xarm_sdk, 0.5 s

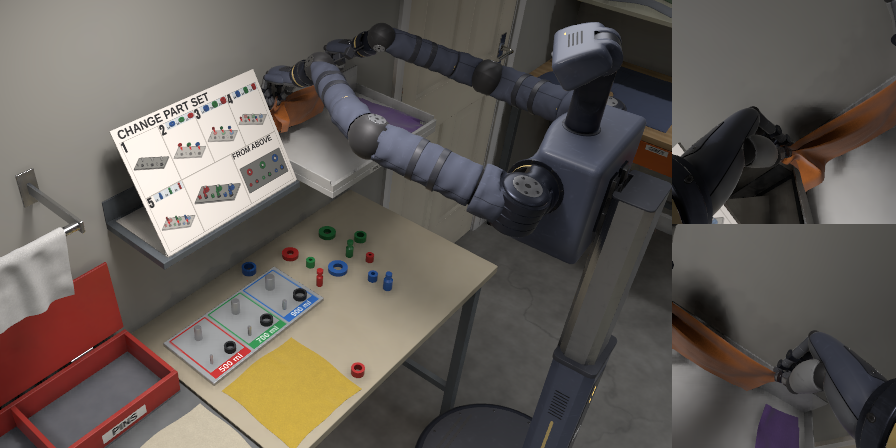R 798 -96 527, 30 -2 -95, 95 -3 30, 0, tips 15 41 124, 22 49 125, 3 46 125, -12 47 122, -28 49 109. L 808 113 527, 31 -2 -95, -95 8 -31, 0, tips 13 -43 125, 22 -52 126, 2 -52 126, -12 -47 122, -28 -49 109. Base. Camera -308 1377 1431, 46 -64 -62, -79 -61 4
right.set_servo_cartesian([798.0, -96.1, 527.2, 162.4, 0.4, 88.1])
right.set_gripper_position(0)
right.move_thumb(15.4, 41.2, 124.5)
right.move_index(22.0, 49.3, 125.4)
right.move_middle(2.9, 46.4, 125.1)
right.move_ring(-12.4, 47.2, 122.0)
right.move_little(-27.9, 48.7, 109.3)
left.set_servo_cartesian([808.0, 112.6, 526.8, -161.9, 0.6, -94.9])
left.set_gripper_position(0)
left.move_thumb(13.0, -42.9, 124.7)
left.move_index(22.1, -51.9, 126.2)
left.move_middle(1.7, -51.9, 126.1)
left.move_ring(-12.4, -46.8, 121.9)
left.move_little(-27.9, -49.2, 109.4)
base.move(0.0, 0.0, 0.0)

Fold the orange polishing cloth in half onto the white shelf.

right.set_servo_cartesian([800.2, -96.2, 531.2, 162.1, 0.5, 88.0])
right.set_gripper_position(2)
right.move_thumb(20.5, 80.5, 100.7)
right.move_index(17.8, 26.1, 113.3)
right.move_middle(5.6, 35.6, 118.9)
right.move_ring(-12.4, 47.6, 122.0)
right.move_little(-27.8, 49.4, 109.3)
left.set_servo_cartesian([810.6, 112.6, 530.1, -162.0, 0.7, -94.6])
left.move_thumb(20.5, -84.0, 100.6)
left.move_index(18.4, -27.3, 113.9)
left.move_middle(4.7, -39.1, 119.1)
left.move_ring(-12.4, -47.5, 121.8)
left.move_little(-27.8, -49.1, 109.4)
